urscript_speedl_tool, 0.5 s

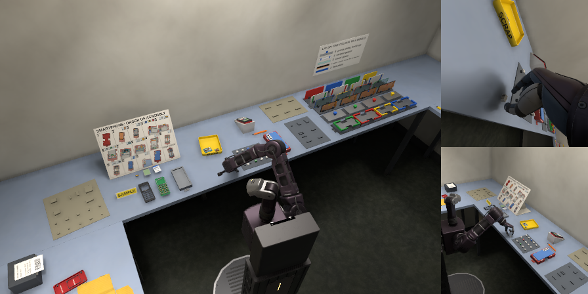R 108 1428 1223, 44 89 13, -15 -6 99, 13, tips 12 21 104, 13 58 105, 5 37 62, -8 33 55, -18 33 50. Base. Camera 2276, 1 72 70, 100 -1 0

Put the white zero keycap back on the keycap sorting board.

speedl(in_tool([0.004, -0.001, 0.010, 0.00, 0.00, 0.01]), a=5)
rq_move(214)
set_thumb([0.000, 0.000, 0.000])
set_index([0.000, 0.000, 0.000])
set_middle([0.000, 0.000, 0.000])
set_ring([0.000, 0.000, 0.000])
set_little([0.000, 0.000, 0.000])
set_base([0.000, 0.000, 0.000])
